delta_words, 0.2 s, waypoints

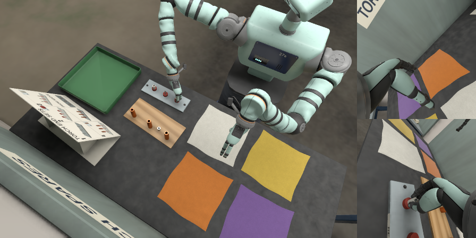R 12 981 591, -3 100 -5, 29 -4 -96, 9, tips 13 29 104, 18 50 105, 4 51 105. L 205 761 256, 0 100 0, 47 0 88, 81, tips 13 10 103, 18 -89 104, 3 -89 105. Base. Camera 1028, 2 91 42, 100 -2 0

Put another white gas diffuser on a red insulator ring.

R close 9t500500500 L right 0 tipaway 0
